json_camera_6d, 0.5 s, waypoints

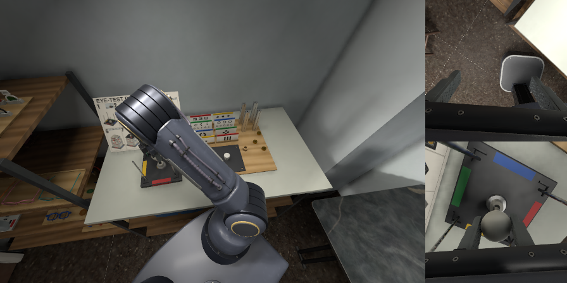R -268 69 768, 0 61 79, 65 60 -46, 43. L -548 234 359, 0 62 79, 74 -53 41, 110. Base. Head -42 52. Camera 1601, 0 -62 -79
{"right": {"position": [-0.268, 0.069, 0.768], "rotation": [0.757, -0.520, 0.396, 0.653, 0.601, -0.461], "gripper": 0.043}, "left": {"position": [-0.548, 0.234, 0.359], "rotation": [-0.672, -0.584, 0.456, 0.741, -0.529, 0.413], "gripper": 0.110}, "base": [0.000, 0.000, 0.000], "head": [-0.737, 0.907]}

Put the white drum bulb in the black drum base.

{"right": {"position": [-0.267, 0.076, 0.777], "rotation": [0.757, -0.520, 0.395, 0.653, 0.601, -0.461], "gripper": 0.033}, "left": {"position": [-0.548, 0.234, 0.359], "rotation": [-0.672, -0.584, 0.456, 0.741, -0.529, 0.414], "gripper": 0.110}, "base": [0.000, 0.000, 0.000], "head": [-0.736, 0.907]}
